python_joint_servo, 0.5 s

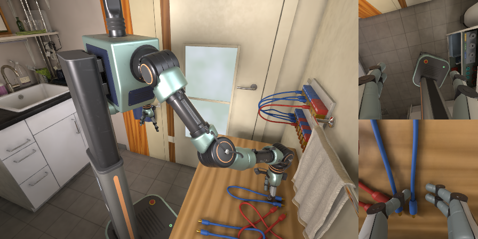R joints 7 39 63 38 -75 -49, 420 -552 797, 2 -3 -100, 84 54 0, 30, tips 0 -24 145, 12 23 146, -12 22 146. L joints -26 5 121 5 -95 107, 273 254 837, 0 0 -100, 25 -97 0, 126, tips 0 75 145, 12 -74 147, -12 -74 147. Torso joints 825. Base. Camera -244 -714 1523, 55 67 -51, 77 -64 -2
right.servo_j([0.130, 0.674, 1.099, 0.665, -1.306, -0.859])
right.gripper.move(0.030)
right.move_thumb(0.000, -0.024, 0.145)
right.move_index(0.012, 0.023, 0.146)
right.move_middle(-0.012, 0.022, 0.146)
left.servo_j([-0.461, 0.095, 2.118, 0.084, -1.652, 1.872])
left.gripper.move(0.126)
left.move_thumb(0.000, 0.075, 0.145)
left.move_index(0.012, -0.074, 0.147)
left.move_middle(-0.012, -0.074, 0.147)
torso.move(0.825)
base.move(0.000, 0.000, 0.000)

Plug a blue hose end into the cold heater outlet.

right.servo_j([0.223, 0.672, 0.964, 0.654, -1.284, -0.941])
left.servo_j([-0.462, 0.095, 2.119, 0.085, -1.651, 1.872])
